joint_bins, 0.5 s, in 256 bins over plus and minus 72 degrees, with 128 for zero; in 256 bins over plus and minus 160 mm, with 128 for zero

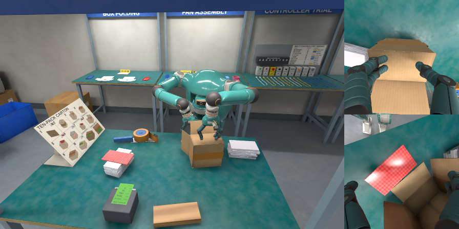R joints 114 25 -72 77 102 -78 -24, 466 138 86, -19 28 -94, -12 94 31, 126, tips 0 -96 130, 12 96 133, -12 95 133. L joints 119 67 -76 66 -75 102 -21, 603 299 202, -9 -6 -99, 66 -75 -2, 60, tips 0 39 146, 12 -37 147, -12 -38 146. Torso joints 374. Base. Camera 1373 611 765, -72 -52 -46, -58 81 -1

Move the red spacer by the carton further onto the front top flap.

137 116 116 125 115 118 89 255 128 128 128 128 128 128 128 128 128 128 128 128 128 128 128 128 121 128 128 128 128 128 128 128 128 128 128 128 128 128
